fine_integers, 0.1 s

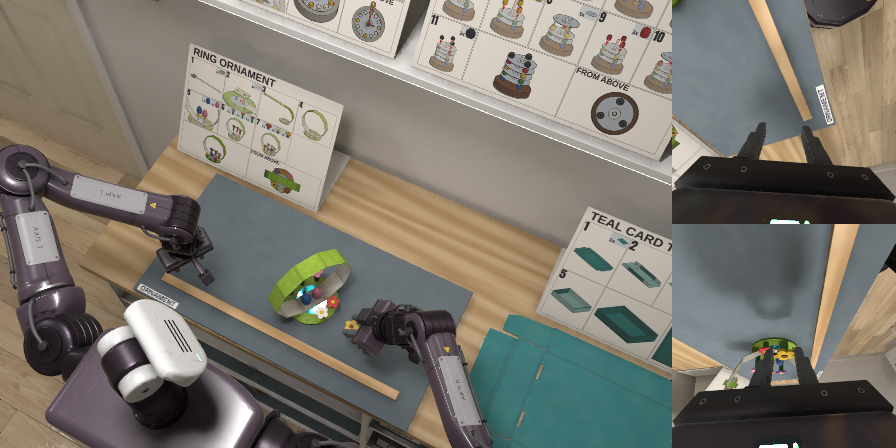R 445 -124 890, 5 61 -79, -100 8 0, 29. L 402 271 927, 13 22 -97, -86 50 -1, 50. Base. Camera -80 -370 2398, 43 23 -87, 46 -89 -1
44505,-12351,88960,-17598,18991,5998,2888,40160,27063,92660,-14503,25209,1828,4985,0,0,0

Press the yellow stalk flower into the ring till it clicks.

44032,-7132,90493,-20499,16563,7016,0,40225,27075,92624,-14506,25214,1814,4985,1,-1,1
